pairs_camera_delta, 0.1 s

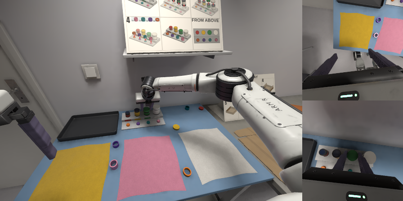R -31 51 712, -9 47 88, 99 -9 14, 44. L -310 144 242, 0 85 53, 91 -22 36, 128. Base. Head -25 32. Camera 490, 0 -85 -53

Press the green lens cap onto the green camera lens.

R: position x=+0 y=+3 z=+2 grip=-10 | base forward=+0 left=+0 turn_left=+0.0 | head pan=+0.1 tilt=+0.2
